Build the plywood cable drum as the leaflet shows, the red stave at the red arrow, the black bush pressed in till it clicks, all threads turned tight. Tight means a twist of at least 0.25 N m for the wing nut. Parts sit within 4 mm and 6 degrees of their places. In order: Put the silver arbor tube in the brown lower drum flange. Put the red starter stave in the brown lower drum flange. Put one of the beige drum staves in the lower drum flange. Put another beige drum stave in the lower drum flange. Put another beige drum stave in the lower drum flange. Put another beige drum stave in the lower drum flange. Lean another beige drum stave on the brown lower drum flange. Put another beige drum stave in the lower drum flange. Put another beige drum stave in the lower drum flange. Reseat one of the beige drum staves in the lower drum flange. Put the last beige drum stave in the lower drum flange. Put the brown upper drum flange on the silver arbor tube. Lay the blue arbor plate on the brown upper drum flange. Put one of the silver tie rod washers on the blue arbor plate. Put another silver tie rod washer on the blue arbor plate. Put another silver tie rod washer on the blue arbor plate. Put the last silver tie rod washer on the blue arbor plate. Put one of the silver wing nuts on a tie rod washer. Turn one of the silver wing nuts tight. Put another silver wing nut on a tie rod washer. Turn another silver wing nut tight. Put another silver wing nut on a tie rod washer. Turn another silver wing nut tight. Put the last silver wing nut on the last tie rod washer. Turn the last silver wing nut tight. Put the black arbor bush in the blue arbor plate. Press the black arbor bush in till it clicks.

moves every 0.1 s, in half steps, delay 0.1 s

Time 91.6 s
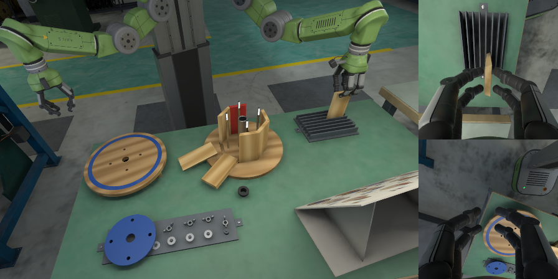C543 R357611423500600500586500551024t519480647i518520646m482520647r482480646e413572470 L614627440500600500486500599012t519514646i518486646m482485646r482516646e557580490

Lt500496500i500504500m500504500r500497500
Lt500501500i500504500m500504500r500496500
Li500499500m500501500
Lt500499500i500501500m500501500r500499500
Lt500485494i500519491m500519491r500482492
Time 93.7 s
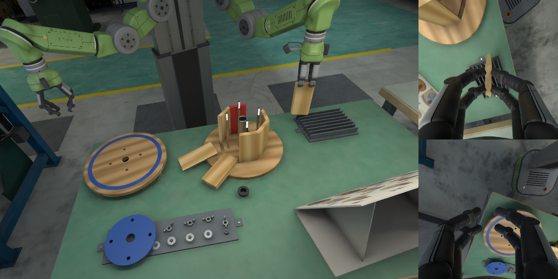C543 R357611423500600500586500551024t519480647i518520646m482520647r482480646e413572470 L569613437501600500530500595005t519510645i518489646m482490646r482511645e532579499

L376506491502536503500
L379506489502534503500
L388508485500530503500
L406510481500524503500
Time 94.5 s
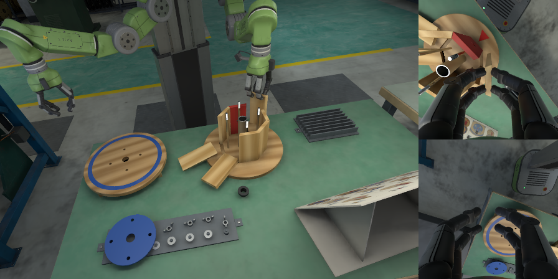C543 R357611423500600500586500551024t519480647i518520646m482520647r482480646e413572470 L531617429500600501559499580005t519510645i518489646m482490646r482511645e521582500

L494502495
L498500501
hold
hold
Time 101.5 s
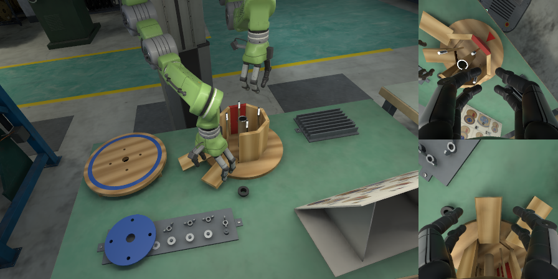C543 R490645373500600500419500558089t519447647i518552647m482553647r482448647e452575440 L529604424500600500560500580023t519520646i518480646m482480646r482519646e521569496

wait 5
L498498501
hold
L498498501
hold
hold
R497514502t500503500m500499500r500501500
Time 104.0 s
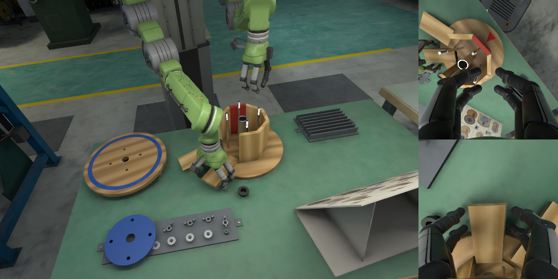C543 R489658373500600501419500559077t519454647i518547647m482547647r482453647e453578439 L529604424500600500560500580023t519520646i518480646m482480646r482519646e521569496

Rt500508500i500488500m500489500r500512500
Rt500499500i500499500m500499500r500501500
Rt500504499i500493499m500493499r500507499
Rt500510498i500487498m500486498r500514498
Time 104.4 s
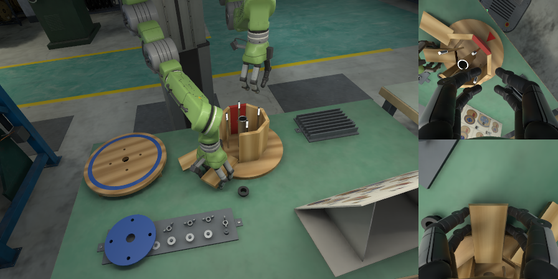C543 R489658373500600501419500559066t519460647i518542647m482541647r482459647e453578439 L529604424500600500560500580023t519520646i518480646m482480646r482519646e521569496

Rt500513498i500482497m500482497r500519497
Rm500482497r500518497
Rt500513498i500481497m500480497r500519497
Rt500497502i500505502m500505502r500495502
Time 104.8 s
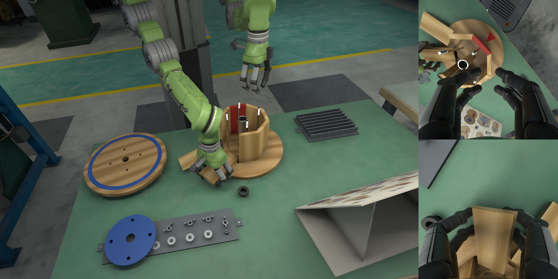C543 R489658373500600501419500559038t519472645i518526645m482525644r482474645e453578439 L529604424500600500560500580023t519520646i518480646m482480646r482519646e521569496

Rt500494502m500510503r500489503
hold
Rm500504500r500497500
Ri500501500
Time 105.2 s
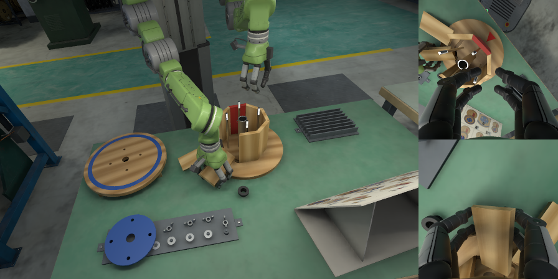C543 R489658373500600501419500559049t519467647i518533647m482533647r482466647e453578439 L529604424500600500560500580023t519520646i518480646m482480646r482519646e521569496

hold
hold
hold
R500498500
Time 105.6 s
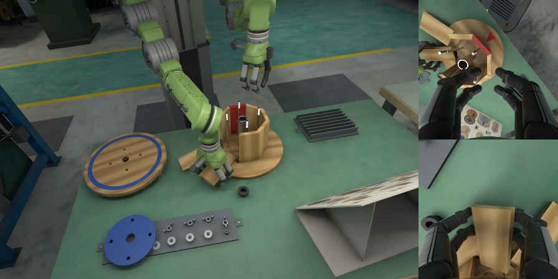C543 R489658373500600501419500559050t519467647i518533647m482534646r482467647e453578439 L529604424500600500560500580023t519520646i518480646m482480646r482519646e521569496

R500498497
hold
Rm500499500
hold
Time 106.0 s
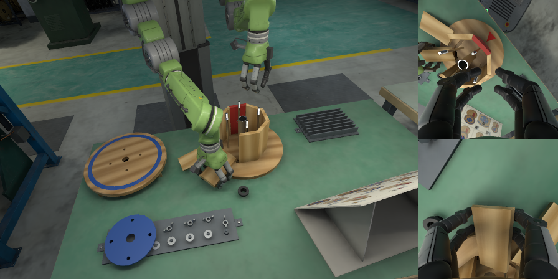C543 R490658372500600501419500559050t519467647i518533647m482534646r482467647e453577438 L529604424500600500560500580023t519520646i518480646m482480646r482519646e521569496

hold
hold
R500496503
R501492502
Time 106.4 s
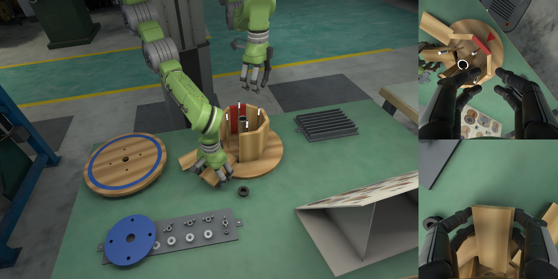C543 R489658373500600501419500559050t519467647i518533647m482533646r482467647e453577438 L529604424500600500560500580023t519520646i518480646m482480646r482519646e521569496

R501490502
R500490500
R500492500
R500494500
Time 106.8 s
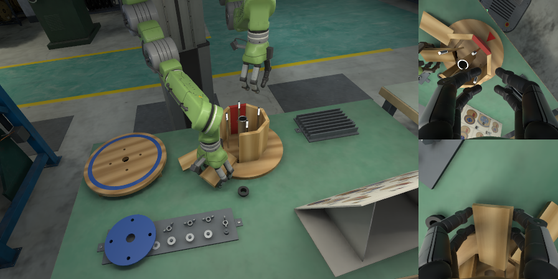C543 R490657372500600501419500559050t519467647i518533647m482533646r482467647e453577438 L529604424500600500560500580023t519520646i518480646m482480646r482519646e521569496

hold
hold
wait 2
R500494503t500506500i500494500m500495500r500506500
R500492503t500512500i500488500m500489500r500511500
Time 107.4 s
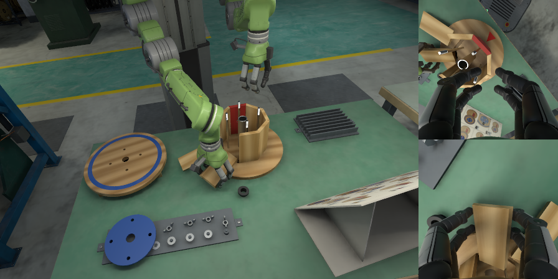C543 R490656372500600501419500559050t519467647i518533647m482533646r482467647e453577438 L529604424500600500560500580023t519520646i518480646m482480646r482519646e521569496

R500492503t500503500i500491500m500496500r500508500
R500492503t500501499i500496499m500497499r500504499
R498490501t500503498i500493497m500493498r500507497
R498490501t500509497i500489495m500487496r500512495
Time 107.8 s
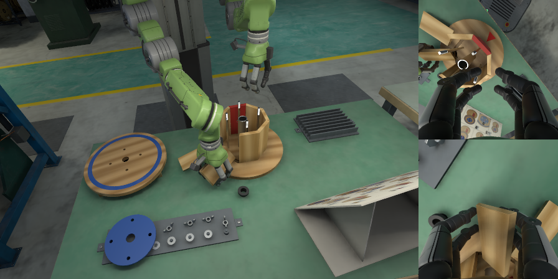C543 R490655372500600501419500559035t519473646i518524646m482526646r482475646e453577438 L529604424500600500560500580023t519520646i518480646m482480646r482519646e521569496

R498492501
R500494503t500510498i500489497m500488497r500512497
Rt500508498i500492498m500491498r500509498
R500496503t500507499i500493499m500492499r500508499
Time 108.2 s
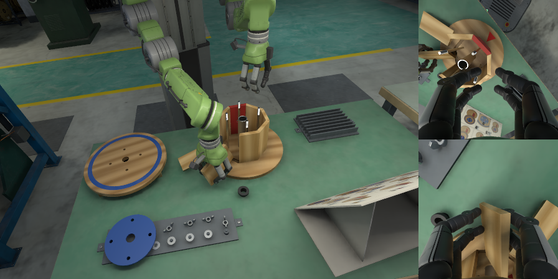C543 R490654372500600500419500559012t519484644i518512642m482513643r482487642e453577439 L529604424500600500560500580023t519520646i518480646m482480646r482519646e521569496

Rt500506499i500494499m500493498r500508498
Rt500504500i500495500m500494499
Rt500501500i500499501m500498500r500503500
Rt500499501i500501501m500501501r500500501
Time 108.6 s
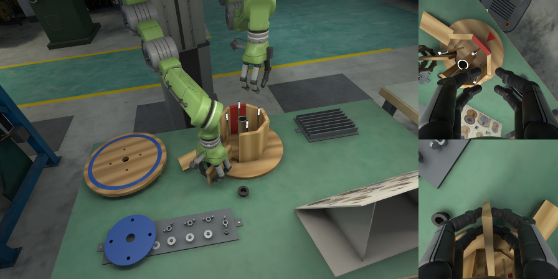C543 R490653372500600501419500559009t519486645i518511643m482512644r482488643e453577438 L529604424500600500560500580023t519520646i518480646m482480646r482519646e521569496

Rt500498501i500503501m500502501r500498501
Rt500497501i500504501m500504501r500497501
Rt500501500i500501500m500499500r500501500 Lt500501500i500499500m500499500r500502500
Rt500515494i500481492m500481492r500519492
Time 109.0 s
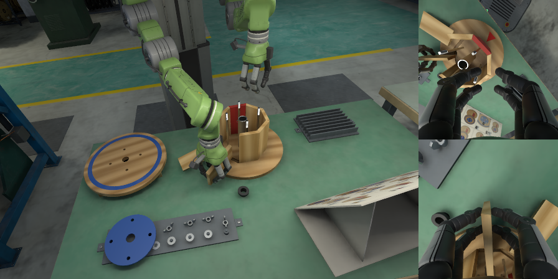C543 R490653372500600501419500559014t519484646i518514645m482515645r482485645e453577438 L529604424500600500560500580023t519520646i518480646m482480646r482519646e521569496

Rt500527486i500465480m500465480r500535479 Lm500499500
Rt500530482i500460472m500460472r500541471
Rm500461472
hold
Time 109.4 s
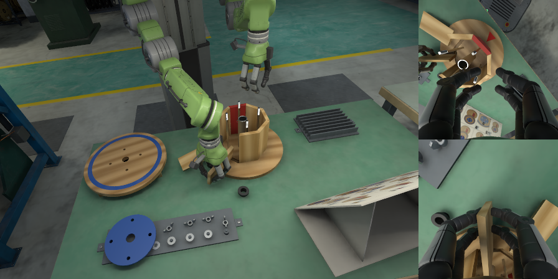C543 R490653372500600501419500559005t519489644i518510643m482511644r482489644e453577439 L529604424500600500560500580025t519520646i518479646m482479646r482521646e521569496

R498496501 L498496501500502500500
R492484493 L490486500497512500500
R487466482499500498500 L479472496494522499500
R488440474500494497500e498490491 L468456491488534497500e489476506
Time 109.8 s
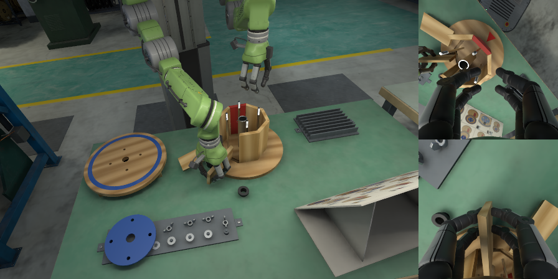C543 R489652371500600500419500559005t519489644i518510643m482511644r482490644e452576438 L527602424500600499565501576025t519520646i518479646m482479646r482521646e520568496

R492420473504488492500 L462446489480544493500
R505398474509480486500 L459444489470548490500
R517382477513474478500 L462446489464546489500
R526374481515470471500e499420448 L464448492461542485500
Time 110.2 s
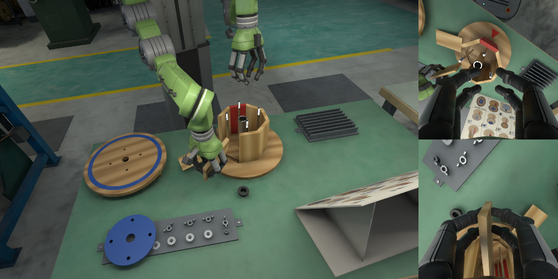C543 R489634365508600504414505550005t519489644i518510643m482511644r482490644e451569432 L520591420503598482585507552025t519520646i518479646m482479646r482521646e518568500

R531374484517468467500e499412446 L466452491458538481500
R531374484515466464500 L467454493457536480500
R529378485512468463500 L467458493457534477500
R530380487509470466500 L468456491456532475500
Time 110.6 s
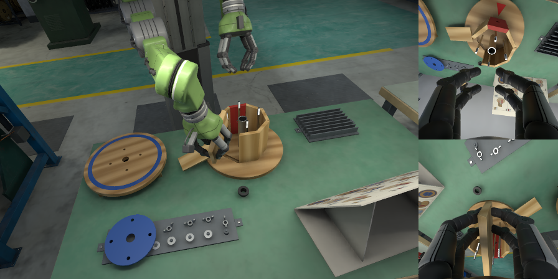C543 R496608362529594519407523531005t519489644i518510643m482511644r482490644e450552421 L513581417506587452597506523025t519520646i518479646m482479646r482521646e516576508

R529390488505472471500 L468460491457530473500
R526404491501476479500 L470460490457528470500
R522418493498482484500 L470460490457526467500
R518438497497488490500 L469460489456524465500
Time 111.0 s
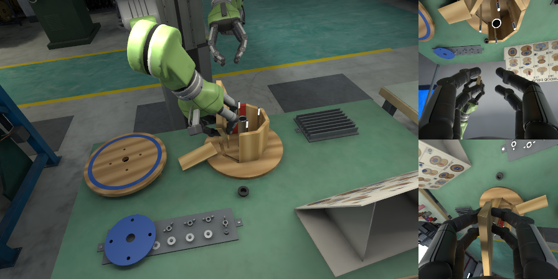C543 R502586359541587528409539514005t519489644i518510643m482511644r482490644e451539414 L506572414509567426599489503025t519520646i518479646m482479646r482521646e515583516

R512456499497490492500e506482485 L468460484457522463500e504518522
R506474501 L470464477461518462500
R503486500 L473468471467516463500
L481480462475510471500
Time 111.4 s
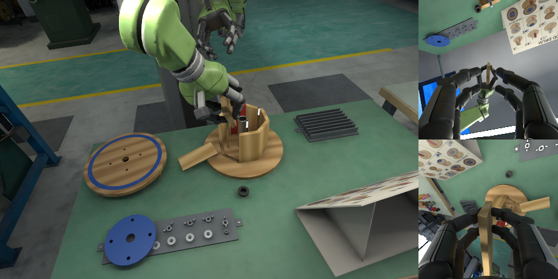C543 R504578358544585529410543508005t519489644i518510643m482511644r482490644e452536413 L500563409511540409593463495025t519520646i518479646m482479646r482521646e516588521

L492498453487506482500
L501508454
L505510461
L505508476
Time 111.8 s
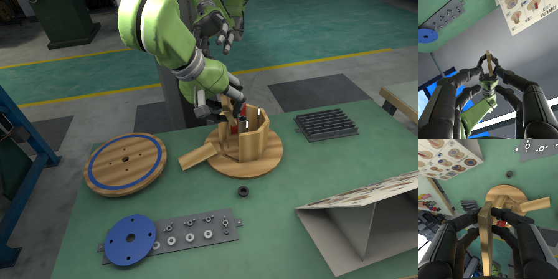C543 R504578358544585529410543508005t519489644i518510643m482511644r482490644e452536412 L498562399511531406588452495025t519520646i518479646m482479646r482521646e514588516

R499498506500498500500 L503504490
Rt500527483i500461471m500461471r500538473 L501500502497500500500
hold
L500500503500500500500
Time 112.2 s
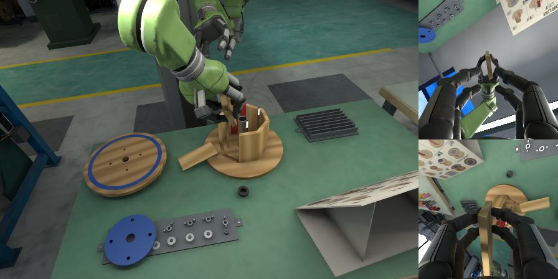C543 R504578358543585529410543507005t519489644i518510643m482511644r482490644e452536412 L498563397511530405588452495025t519520646i518479646m482479646r482521646e514589515

hold
hold
hold
L501498504
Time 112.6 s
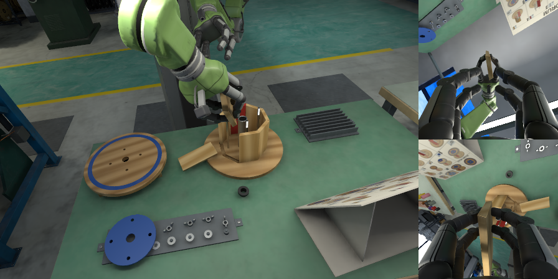C543 R504578358543585529410543507005t519489644i518510643m482511644r482490644e452536412 L498563397511530405588452495025t519520646i518479646m482479646r482521646e514589515

L501498504
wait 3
R501496504
hold
hold
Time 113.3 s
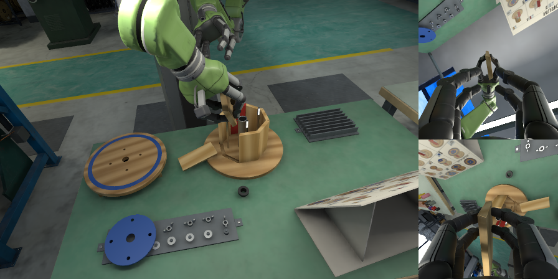C543 R504578358543585529410543507005t519489644i518510643m482511644r482490644e452536413 L498563397511530405588452495025t519520646i518479646m482479646r482521646e514589515

hold
L504504489497498512500
L511508474497496525500
L512510466498496527500
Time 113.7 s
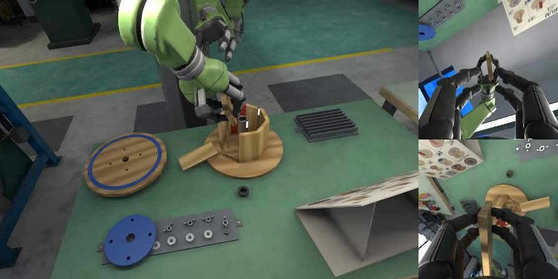C543 R504578358543585529410543507005t519489644i518510643m482511644r482490644e452536413 L499564394510530405592460497025t519520646i518479646m482479646r482521646e514589513

L510510467499496521500
L507510470497498512500
L504510472498498504500
L503508475
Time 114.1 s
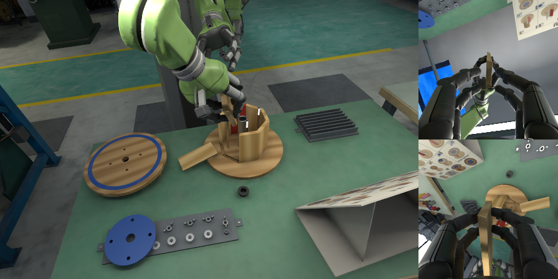C543 R504578358543585529410543507005t519489644i518510643m482511644r482490644e452536413 L501567387509530405595470499025t519520646i518479646m482479646r482521646e513589509

L503506478
L502502486
hold
hold
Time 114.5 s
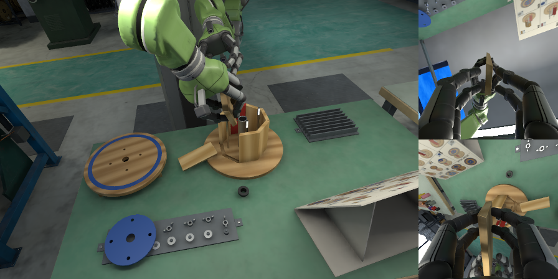C543 R504578358543585529410543507005t519489644i518510643m482511644r482490644e452536413 L501568383509530405595469499025t519520646i518479646m482479646r482521646e513589506

hold
hold
hold
L501498504
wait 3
Lt500496500i500505500m500505500r500496500
hold
Lt500496500i500505500m500505500
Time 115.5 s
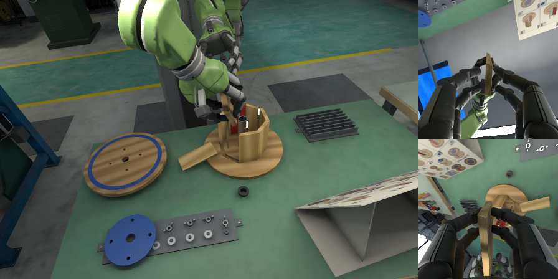C543 R504578358543585529410543507005t519489644i518510643m482511644r482490644e452536413 L501568383509530405595469499021t519518646i518481647m482481647r482520646e513589506

Lt500496500i500505500m500505500r500496500
Lt499496500i500505500m500505500
Lt499496500i500505500m500505500r500496500
Lt500495500i500504500m500504500r500496500
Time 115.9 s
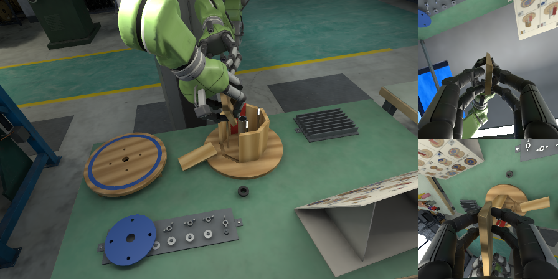C543 R504578358543585529410543507005t519489644i518510643m482511644r482490644e452536413 L501568383509530405595469499010t518514647i518487647m482487647r482515646e513589506

Lt500501500i500501500m500500499r500496501
Lr500496501
Lt500492497i500510496m500511496r500492497
Lt500479491i500527486m500528487r500476487
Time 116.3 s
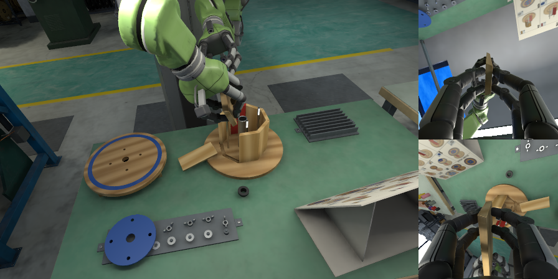C543 R504578358543585529410543507005t519489644i518510643m482511644r482490644e452536413 L501568383509530405595469499010t518514647i518488647m482487646r482513647e513589506

Lt500471484i500539474m500540475r500463475
Lr500463475
Lt500474486i500535478m500535478r500467479
Lt500476487i500532480m500532480r500470481
Lt500478488i500531482m500531482r500471483
Lt500479489i500530483m500529483r500473484
Rt499526484r500538474 Li500529483m500529484r500473485
Lr500474485
Rt500514493i500477488m500477488r500521489 Li500528484m500528484
Rt501500500i500499500m500499500r500501500
Rt501499500i500501500m500501500r500499500
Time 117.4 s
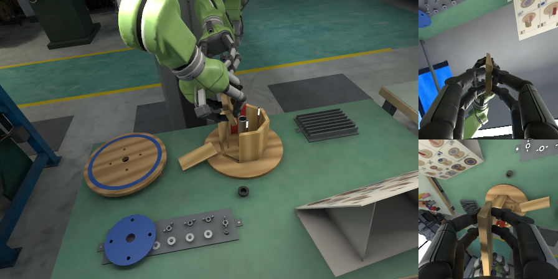C543 R504578358543585529410543507008t519487645i518511644m482512644r482488644e452536413 L501568383509530405595469499005t518511646i518490646m482490646r482512646e513589506

Rt500499500i500501500m500501500
Rt500499499i500501499m500501499r500499499
Rt500498500i500502500m500502500r500499500
Rt500490501i500511501m500511501r500489501
Rt500488502i500514502m500514502r500486502
Rm500511502
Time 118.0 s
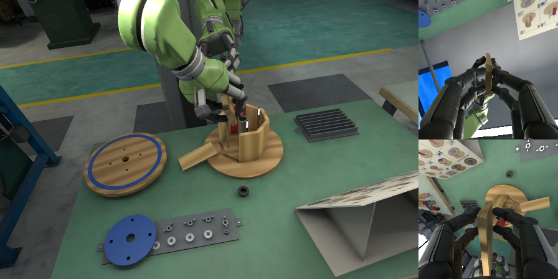C543 R504578358543585529410543507027t519478646i518521645m482522645r482479645e452536413 L501568383509530405595469499005t518511646i518490646m482490646r482512646e513589506

Rt499495501i500507501
Ri500503501
Rr500499501
Rt500499500m500501500
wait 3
R492486493
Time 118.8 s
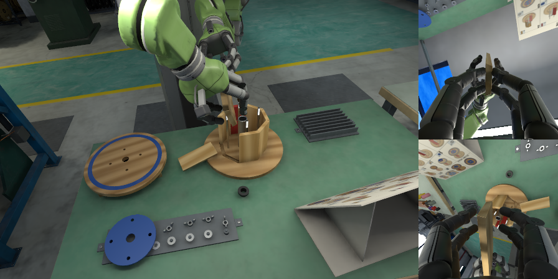C543 R504578358543585529410543507040t518472646i518528646m482528646r482472647e452536413 L501568383509530405595469499005t518511646i518490646m482490646r482512646e513589506

R484472482
R477456473
R473452471
R471450482500504503500
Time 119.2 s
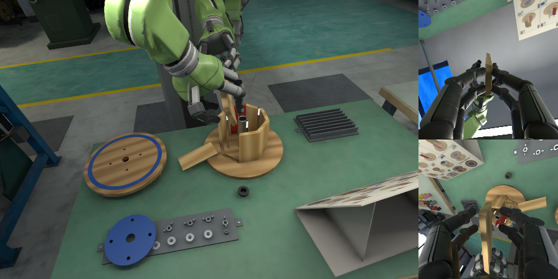C543 R501572353543585530410543507040t518472646i518528646m482528646r482472647e451527408 L501568383509530405595469499005t518511646i518490646m482490646r482512646e513589506

R466458495501508504500 L500502503500500503500r500474486
R458480501503514508500 L498514504500498510500
R449504499506518511500 L498526504503494520500
R444534502505524516500 L496542501511488532500
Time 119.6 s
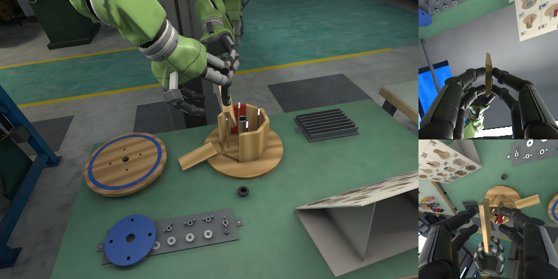C543 R493566351542586528409540515040t518472646i518528646m482528646r482472647e447523408 L501570383509531405597474500005t518511646i518490646m482490646r482512646e513590507

R443554511506530521500 L493552498519484538500
R440574530505536526500 L493554498527482539500
R435580547503542530500 L494550499533482540500
R434584562500544533500e483598573 L494544499538480537500e497486472
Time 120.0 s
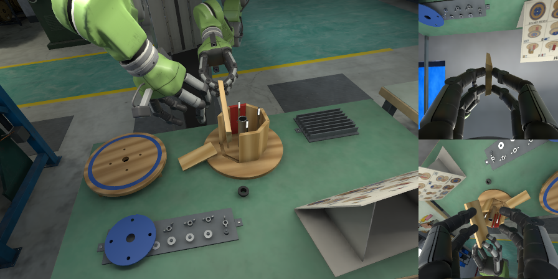C543 R480579354534591522411525537040t518472646i518528646m482528646r482472647e442537417 L499581382509548413600500510005t518511646i518490646m482490646r482512646e512588502

R434582568498544534500e486590581 L496542501541480534500
R435582570497544532500e484568588 L496540498543478530500e490464434
R434582568496544531500e482560589 L498540497543476527500
R432586566493546528500e482568589 L498544497545476526500
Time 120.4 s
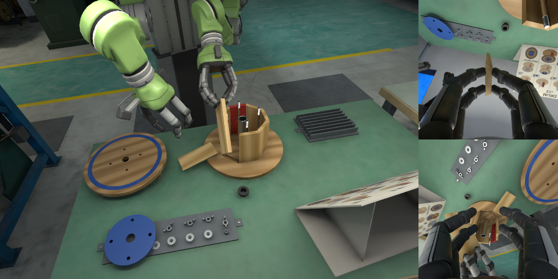C543 R465596367518598511424507565040t518472646i518528646m482528646r482472647e438554437 L498592382506573432594518528005t518511646i518490646m482490646r482512646e510581490

R434580562494546525500e481568587 L498538497545474523500
R439578561496544521500 L496540498546472521500
R442572559495540516500 L498540497544470519500r500475487
R450560550496534511500 L500542500544470515500
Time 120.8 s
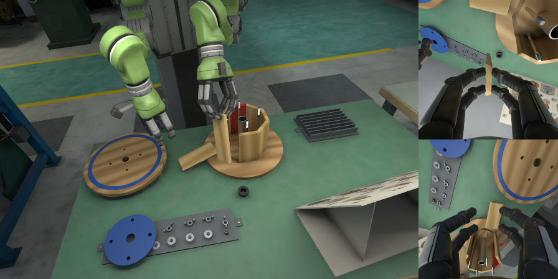C543 R451613379504600502449500586040t518472646i518528646m482528646r482472647e434568455 L497602382504592461583519552005t518511646i518490646m482490646r482512646e508572475

R459550541498528507500 L501544502542468513500
R470538530501520504500 L503546508541468511500
R478528524500514503500 L510546513536468508500
R489514516501510502500 L517538525524476505500
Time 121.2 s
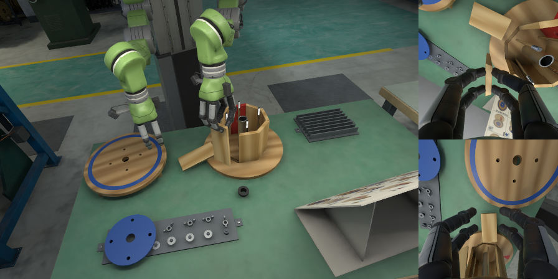C543 R443623387501600500466500594040t518472646i518528646m482528646r482472647e431574463 L497612383501600491567506574005t518511646i518490646m482490646r482512646e509564462

R494506509 L522526536512486503500
L526516541504494502500
R501498504498500501500 L524508535
L515506524
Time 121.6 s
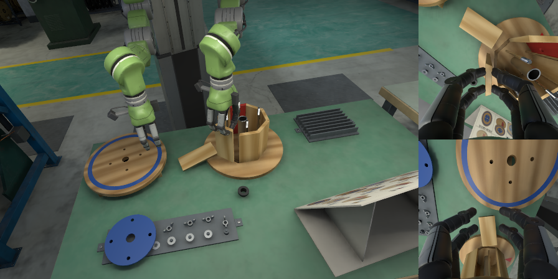C543 R441624388500600501469500595040t518472646i518528646m482528646r482472647e431574464 L502617390500600500559500580005t518511646i518490646m482490646r482512646e511567466

L508502511
hold
hold
hold
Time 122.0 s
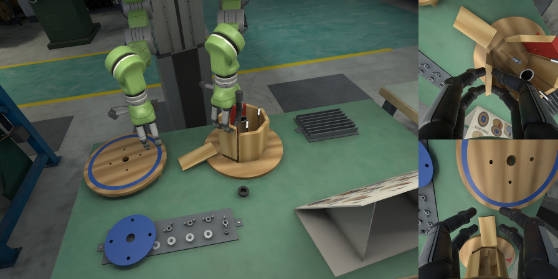C543 R441624388500600500469500595040t518472646i518528646m482528646r482472647e431574464 L503618391500600500560500580005t518511646i518490646m482490646r482512646e512568467

hold
hold
hold
hold
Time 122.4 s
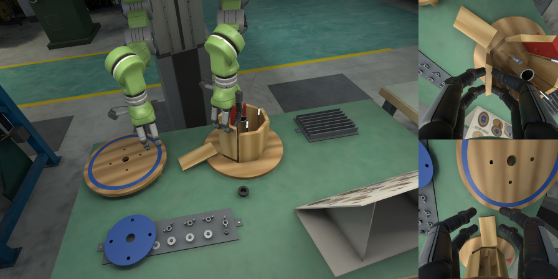C543 R441624388500600500469500595040t518472646i518528646m482528646r482472647e431574464 L503618391500600500560500580005t518511646i518490646m482490646r482512646e512568467

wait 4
R502498503 L502498503
hold
hold
hold
L506510508501500502500m500529483r500476487
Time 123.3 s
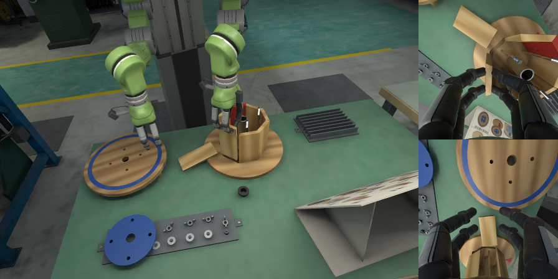C543 R442624388500600500469500595040t518472646i518528646m482528646r482472647e431574464 L504618391500600500560500580005t518511646i518490646m482490646r482512646e512568467

L510522513
L511528514501500502500
L508526511
L506524508
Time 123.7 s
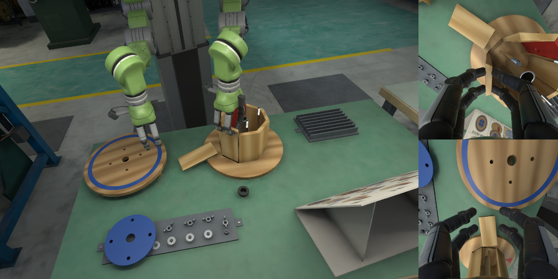C543 R442624388500600500469500595040t518472646i518528646m482528646r482472647e431574464 L505624393499600501560500580005t518511646i518490646m482490646r482512646e513571469

L502522506
L500512503
L500504503
hold
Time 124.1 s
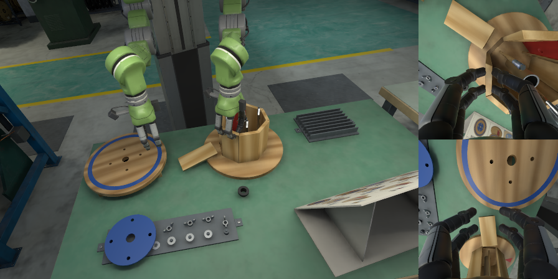C543 R442624388500600500469500595040t518472646i518528646m482528646r482472647e431574464 L506627394499600501560500580005t518511646i518490646m482490646r482512646e513572470

hold
Lt500489495i500515493m500516493r500487495
Lt500500499i500501500m500501500r500499500
Lt500501500i500499500m500499500r500501500
Lt500501500i500499500m500499500r500501500
Lt500501500i500498500m500498500r500501500
Lt500502500i500498500m500498500r500502500
